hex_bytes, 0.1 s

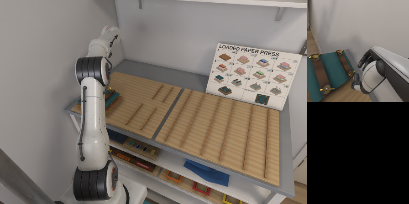R -373 616 927, -3 100 2, -99 -3 -12, 14, tips 25 42 155, 24 92 157, 9 62 106, -14 57 93, -30 55 84. Base. Camera 742, -3 66 75, 100 5 0

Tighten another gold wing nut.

80D80A84681980F72CE60800800800800800800800800800800800800800800800800800800
